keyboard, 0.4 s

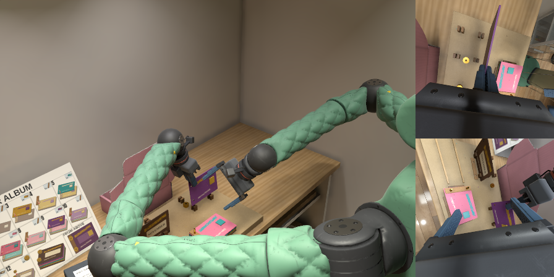R 14 915 1213, -68 72 15, -56 -64 52, 110. L -71 956 1325, 31 93 19, 73 -11 -67, 3. Camera 1942, -1 51 86, 100 2 0

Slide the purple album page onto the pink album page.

L> d6 r11 s33 k10 l11 x2
